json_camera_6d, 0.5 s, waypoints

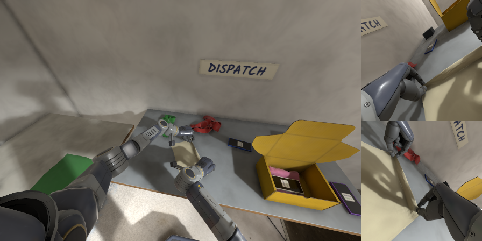R 134 261 692, 32 62 72, 55 -74 39, 0, tips 15 38 125, 17 51 125, 7 44 64, -10 42 57, -22 41 52. L 66 128 838, 32 62 72, -91 42 5, 0, tips 15 -40 123, 16 -56 124, 6 -45 64, -10 -43 57, -22 -41 51. Base. Head 10 42. Camera 684, 0 -74 -67
{"right": {"position": [0.134, 0.261, 0.692], "rotation": [-0.774, -0.266, 0.575, 0.546, -0.741, 0.392], "gripper": 0.000, "thumb": [0.015, 0.038, 0.125], "index": [0.017, 0.051, 0.125], "middle": [0.007, 0.044, 0.064], "ring": [-0.010, 0.042, 0.057], "little": [-0.022, 0.041, 0.052]}, "left": {"position": [0.066, 0.128, 0.838], "rotation": [0.268, 0.666, -0.696, -0.907, 0.418, 0.051], "gripper": 0.000, "thumb": [0.015, -0.040, 0.123], "index": [0.016, -0.056, 0.124], "middle": [0.006, -0.045, 0.064], "ring": [-0.010, -0.043, 0.057], "little": [-0.022, -0.041, 0.051]}, "base": [0.000, 0.000, 0.000], "head": [0.175, 0.735]}

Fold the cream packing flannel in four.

{"right": {"position": [0.138, 0.261, 0.694], "rotation": [-0.769, -0.257, 0.585, 0.540, -0.751, 0.380], "gripper": 0.025, "thumb": [0.015, 0.019, 0.124], "index": [0.015, 0.075, 0.125], "middle": [0.007, 0.044, 0.074], "ring": [-0.010, 0.041, 0.065], "little": [-0.021, 0.040, 0.058]}, "left": {"position": [0.070, 0.128, 0.839], "rotation": [0.269, 0.666, -0.696, -0.897, 0.435, 0.070], "gripper": 0.025, "thumb": [0.015, -0.020, 0.124], "index": [0.015, -0.074, 0.125], "middle": [0.006, -0.043, 0.074], "ring": [-0.010, -0.041, 0.064], "little": [-0.021, -0.039, 0.057]}, "base": [0.000, 0.000, 0.000], "head": [0.175, 0.735]}
